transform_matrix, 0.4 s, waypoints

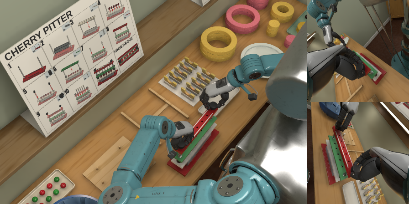R 336 -189 184, -1 0 -100, 77 64 -1, 22, tips 16 29 124, 23 65 125, 6 65 125. L 326 15 184, 0 0 -100, 19 98 0, 22, tips 15 -27 124, 24 -64 126, 7 -64 125. Base. Camera -44 588 1383, 38 -44 -82, -76 -65 0
right matrix: -0.641 0.768 -0.006 0.336 0.768 0.641 -0.001 -0.189 0.003 -0.005 -1.000 0.184; gripper: 0.022; thumb: 0.016 0.029 0.124; index: 0.023 0.065 0.125; middle: 0.006 0.065 0.125
left matrix: -0.983 0.185 0.002 0.326 0.185 0.983 0.003 0.015 -0.002 0.003 -1.000 0.184; gripper: 0.022; thumb: 0.015 -0.027 0.124; index: 0.024 -0.064 0.126; middle: 0.007 -0.064 0.125
base: 0.000 0.000 0.000

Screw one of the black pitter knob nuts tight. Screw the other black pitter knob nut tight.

right matrix: 0.170 0.985 0.003 0.337 0.985 -0.170 0.001 -0.189 0.001 0.003 -1.000 0.184; gripper: 0.007; thumb: 0.017 0.046 0.119; index: 0.023 0.058 0.123; middle: 0.006 0.057 0.122
left matrix: -0.502 0.865 -0.001 0.326 0.865 0.502 0.002 0.015 0.002 0.000 -1.000 0.184; gripper: 0.007; thumb: 0.016 -0.044 0.119; index: 0.022 -0.053 0.123; middle: 0.006 -0.056 0.122
base: -0.001 0.000 0.000
